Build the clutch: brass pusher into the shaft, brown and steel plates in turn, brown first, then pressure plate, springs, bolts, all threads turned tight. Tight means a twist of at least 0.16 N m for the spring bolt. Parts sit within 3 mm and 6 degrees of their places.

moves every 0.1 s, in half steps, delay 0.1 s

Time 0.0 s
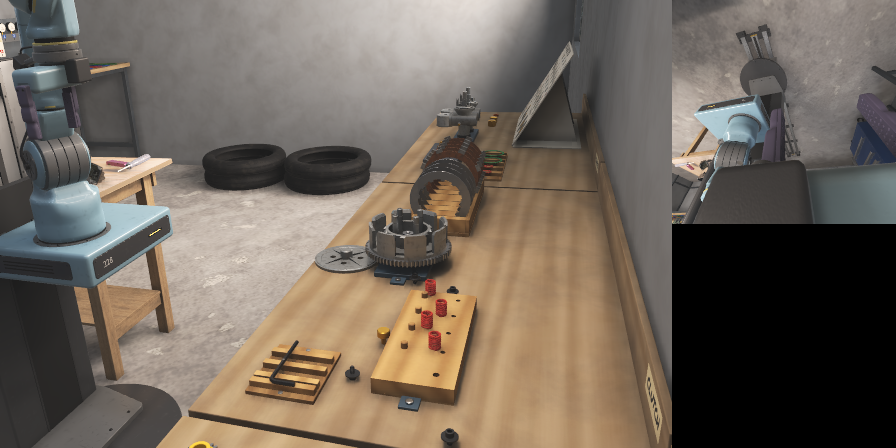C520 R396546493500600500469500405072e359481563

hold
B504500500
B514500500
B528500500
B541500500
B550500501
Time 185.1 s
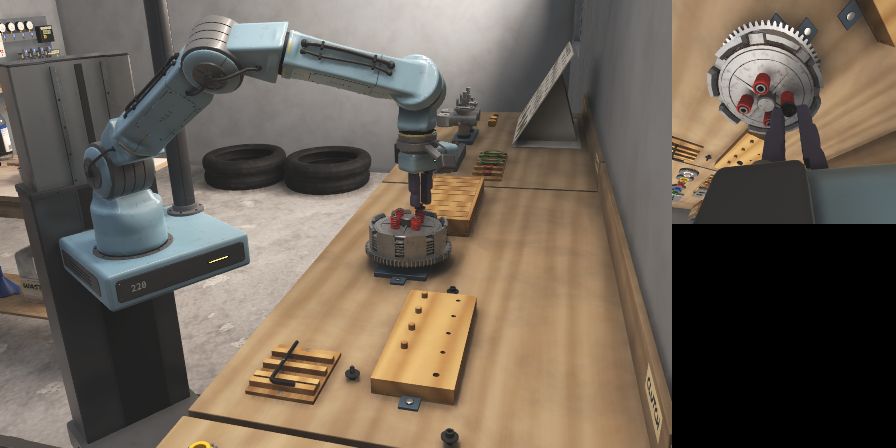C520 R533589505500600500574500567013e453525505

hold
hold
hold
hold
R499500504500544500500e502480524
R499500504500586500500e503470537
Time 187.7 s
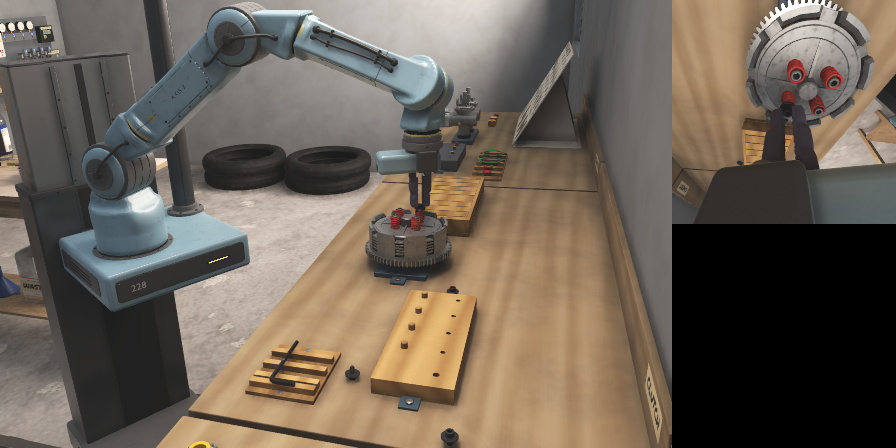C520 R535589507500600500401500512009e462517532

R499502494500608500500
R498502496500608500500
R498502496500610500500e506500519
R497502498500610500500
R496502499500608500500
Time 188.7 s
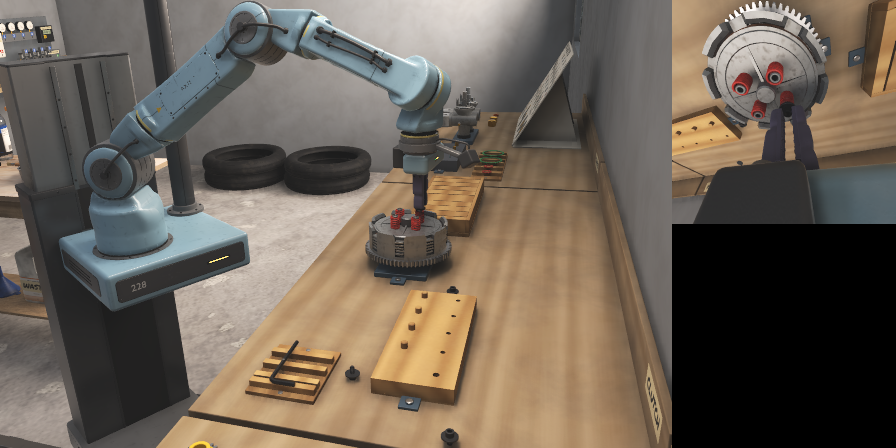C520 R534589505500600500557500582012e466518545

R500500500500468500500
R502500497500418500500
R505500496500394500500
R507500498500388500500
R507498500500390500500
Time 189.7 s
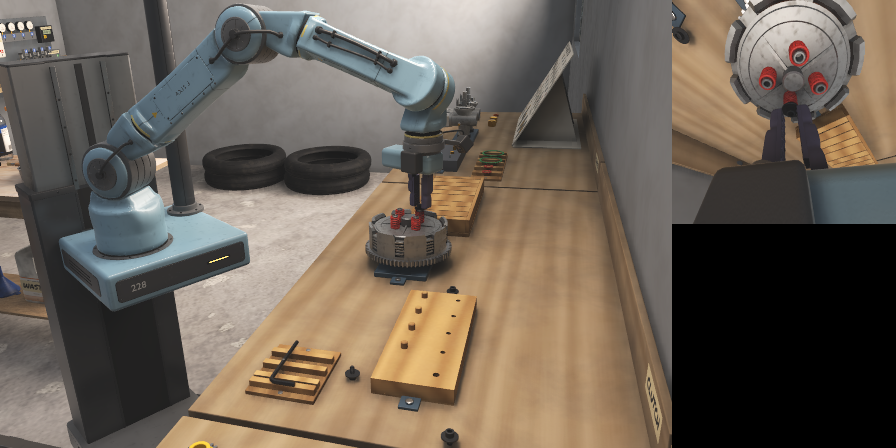C520 R536589506500600500416500555014e463517533

R501500506500390500500
R499498504500390500500
R500500507500392500500
R498502506500390500500
R496500505500392500500
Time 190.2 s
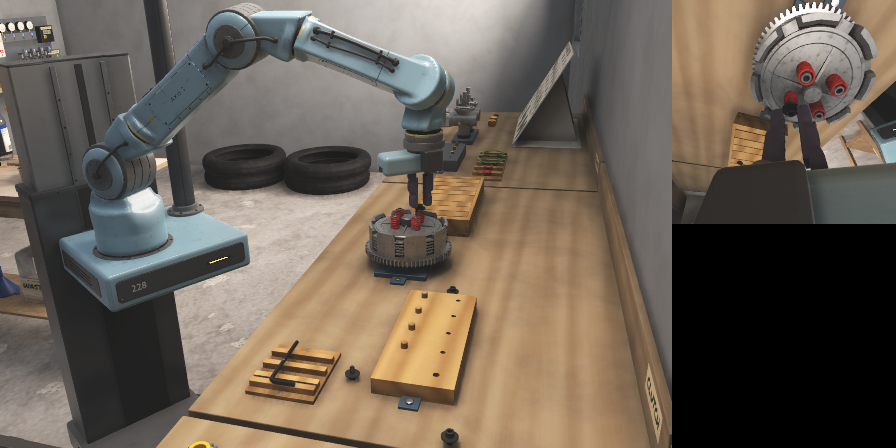C520 R536590507500600500411500455014e460517526

R495500506500390500500
R495500504500392500500
R494500501500394500500
R493500500498396499500
R493500500498394499500
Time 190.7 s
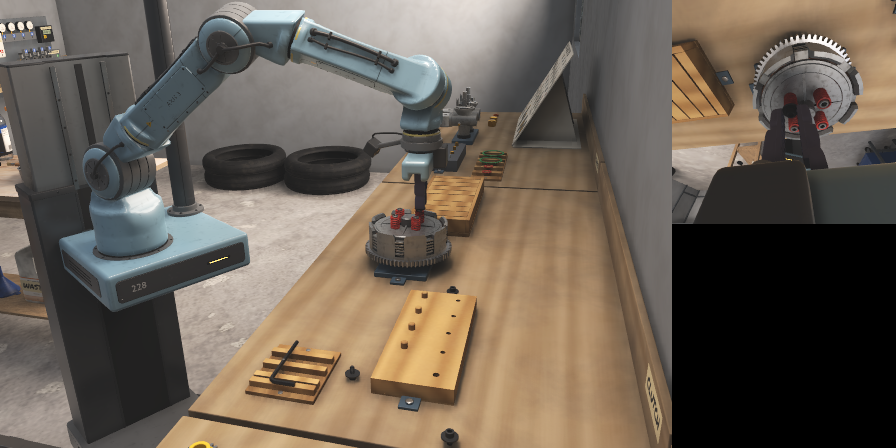C520 R534590508499600500493500400014e457517521

R493498500500394500500
R495500496500396500500
R496500495501396498500
R496500495501396498500e490508470
R496500495500400500500
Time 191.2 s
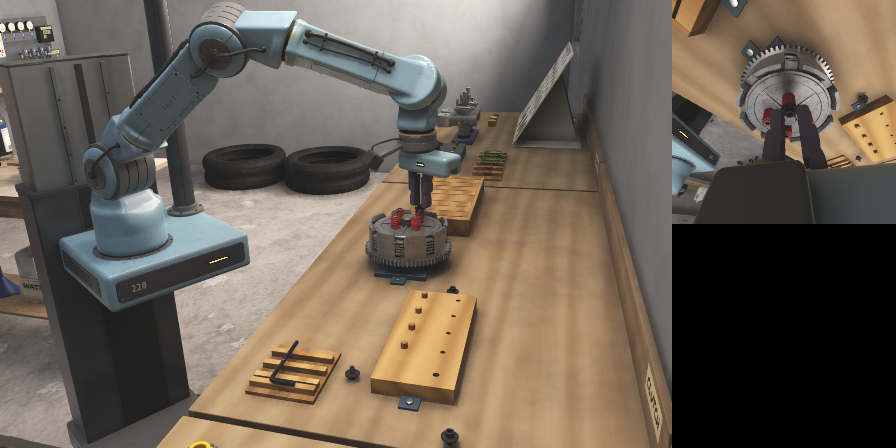C520 R533589507500600500580500440014e454519514

R498500496500398500500
R499500494500400500500
R500500493498400499500
R504502495501400498500
R504502498501400498500e496528462
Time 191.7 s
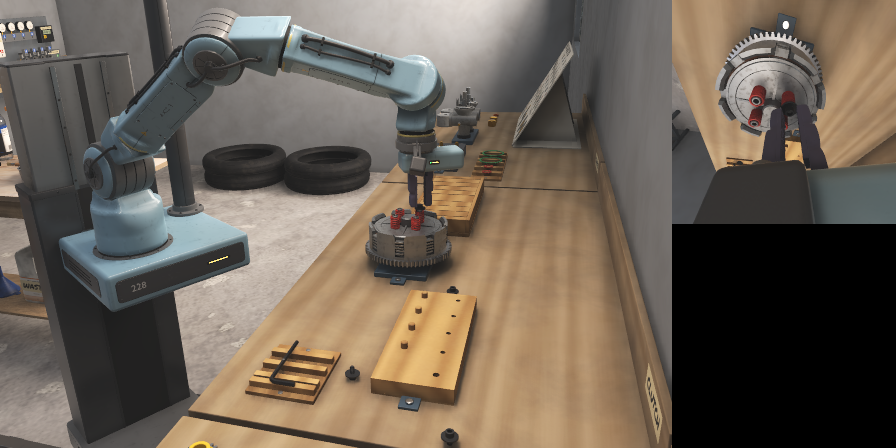C520 R533589506500600499595500532014e453521509

R504500495500424500486e495534456
R504500498500466500500
R503502502500492500500
hold
hold
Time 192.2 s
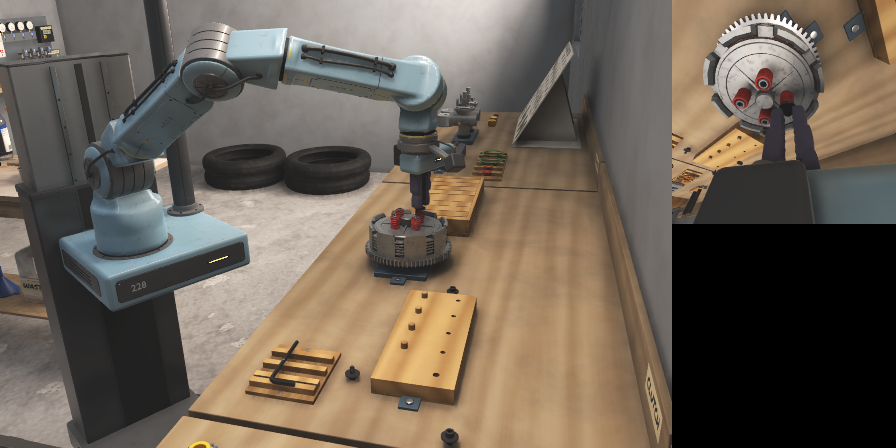C520 R533590506500600500571500570009e453526504

hold
hold
R498502503500542500500e504480525
R498502503500586500500e505470541
R498502506500600500500
R498502506502600501500
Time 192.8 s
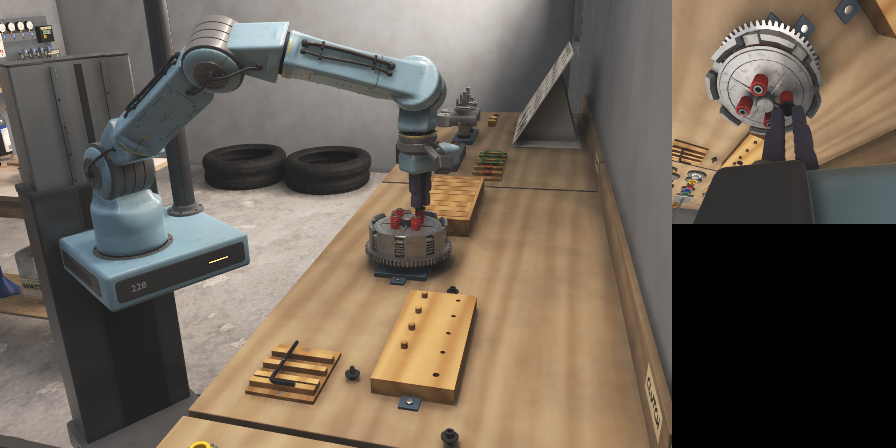C520 R533590506500600500594500535009e453521510

R501502506502602501500
R502502507502602501500
R502502507500600500500
R504502505500602500500
R505502506502606501500
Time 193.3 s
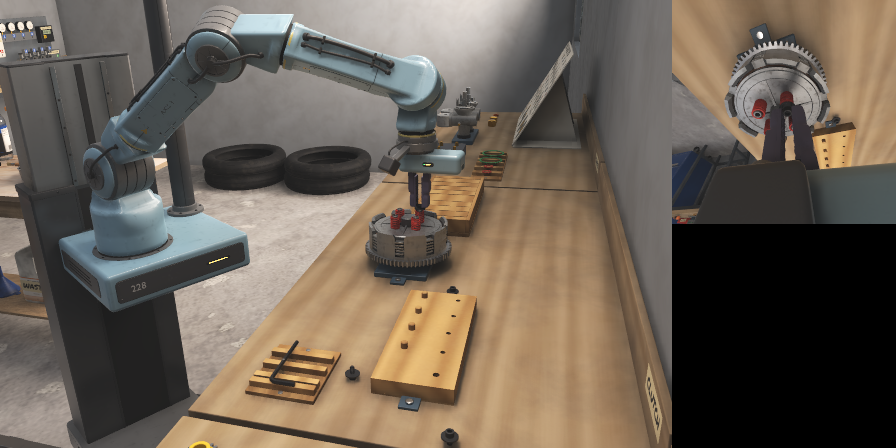C520 R533590507500600500583500445009e455518515

R506502505502608501500
R506502505500606500500e510496517
R508502503500606500500
R506502502502606501500
R504504501502606501500
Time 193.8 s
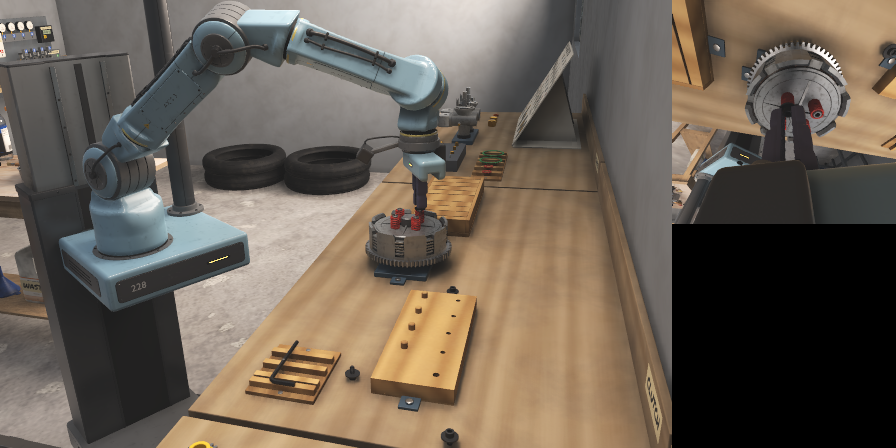C520 R534590507500600500498500400008e457517521

R506504499500608500500
R506504499499612502500
R504504498502612501500
R504504498503612500500
R504504498500612500500
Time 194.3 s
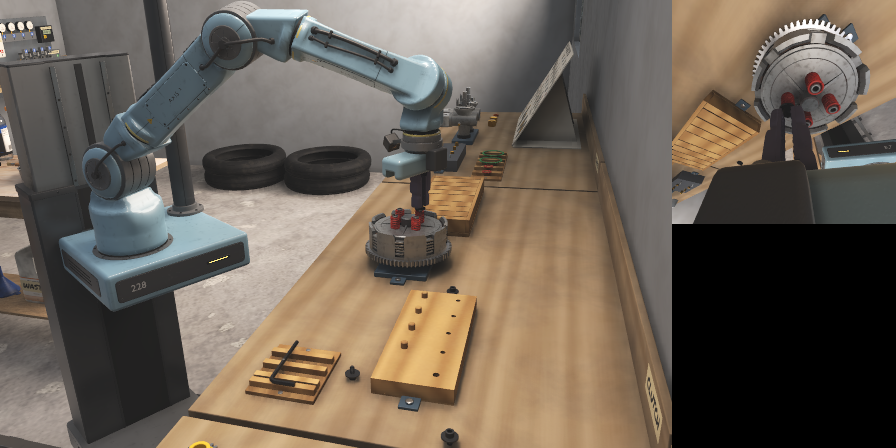C520 R535589507500600500413500450008e460517527

R502504497500612500500
R502504497500610500500
R502504497500612500500e507502518
R501504498501610498500
R500504497501612498500
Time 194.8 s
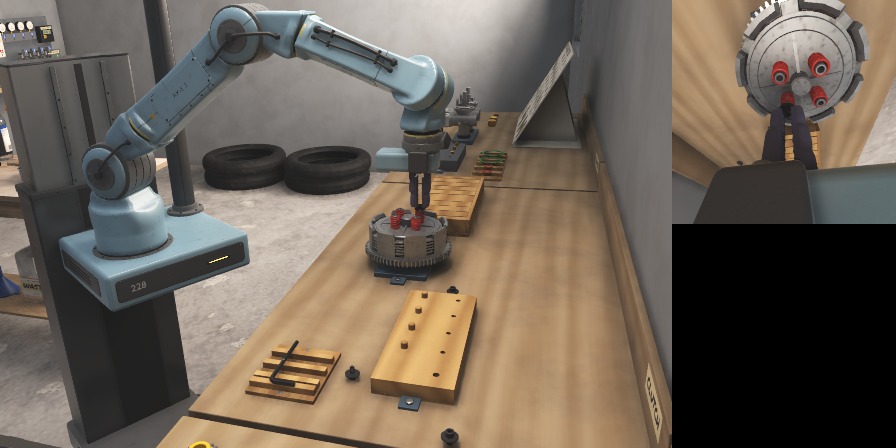C520 R535590506500600500413500550008e462517533

R500504497500612500500
R498504499500610500500
R498504499498610499500
R498504499498610499500
R497504500500614500500
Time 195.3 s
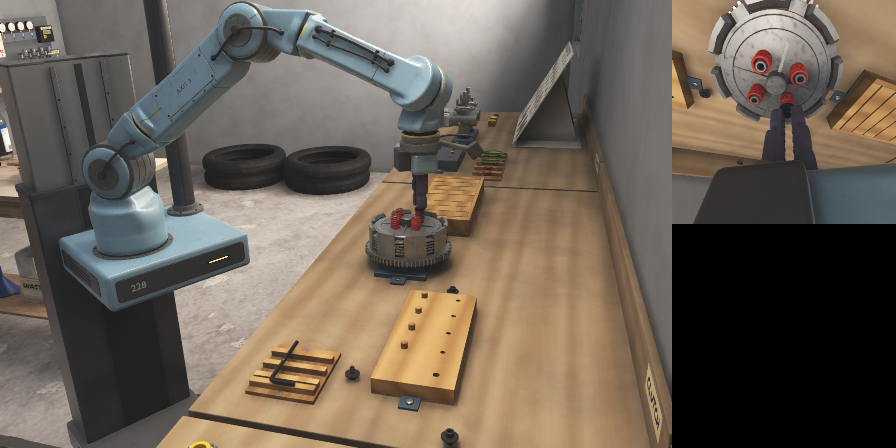C520 R534590505500600500499500600008e465517541

R499504502500614500510
R500504500498578499506
R500502497498526499500
R501502498500468500500
R502500497500418500500
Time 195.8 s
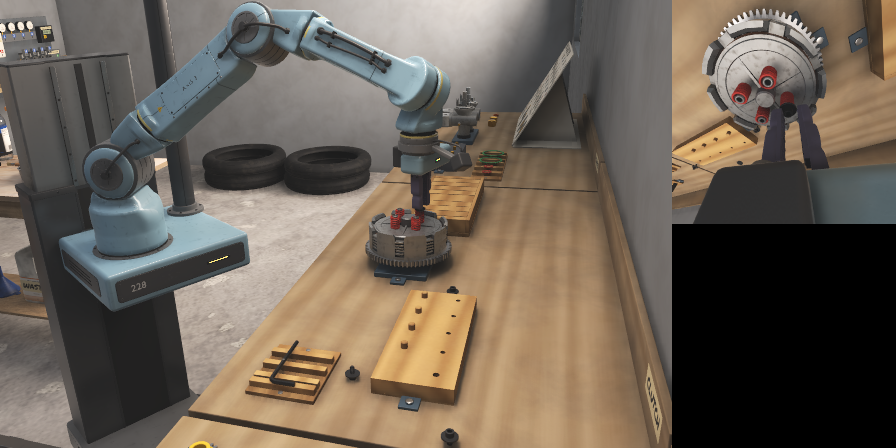C520 R533590505500600500558500581014e466518545

R505500496500394500500
R507500498500388500500
R507500500500388500500
R507500500500388500500
R506500502502388501500
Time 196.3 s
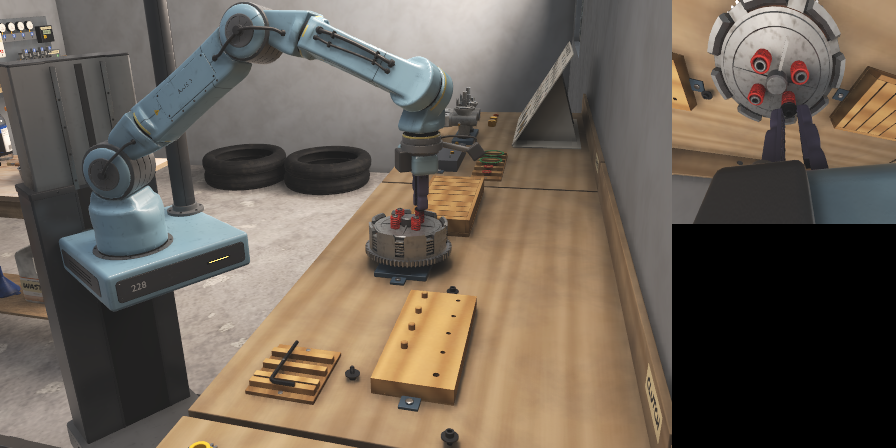C520 R535590505500600500462500592014e464517537

R505500504502388501500e491502466
R504500505500388500500
R501498506501388498500
R501500508500388500500
R501500506500392500500
